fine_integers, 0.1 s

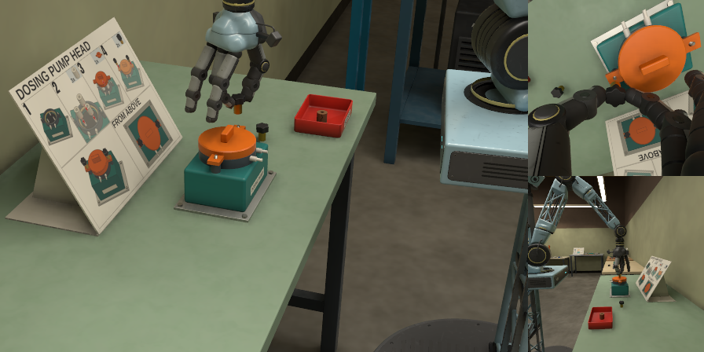R 573 53 183, -1 0 -100, 56 83 0, 23, tips 0 -25 176, 30 95 176, 0 21 178, -30 95 176. Camera 248 1566 856, 15 -86 -48, -98 -19 3
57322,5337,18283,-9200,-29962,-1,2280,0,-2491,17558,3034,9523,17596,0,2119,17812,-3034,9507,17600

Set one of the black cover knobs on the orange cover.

57234,5300,17976,-9219,-29955,-6,739,0,-1910,17372,3034,9530,17591,0,1153,17503,-3034,9503,17611
